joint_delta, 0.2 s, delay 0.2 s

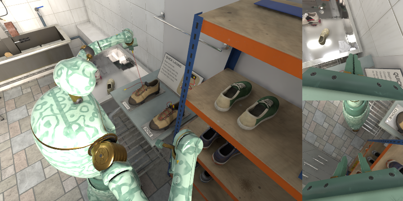R joints 124 96 -91 132 -126 151 -154, 236 -422 288, -12 12 -99, 71 71 0, 34. L joints 93 55 -74 75 88 -107 -65, 599 469 291, 37 45 -82, 87 -47 14, 2. Torso joints 337. Base. Camera 29 -574 974, 39 54 -74, 80 -60 -2

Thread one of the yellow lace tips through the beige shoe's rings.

R501499498500506496503500 L505498505481497505480498 B500500500
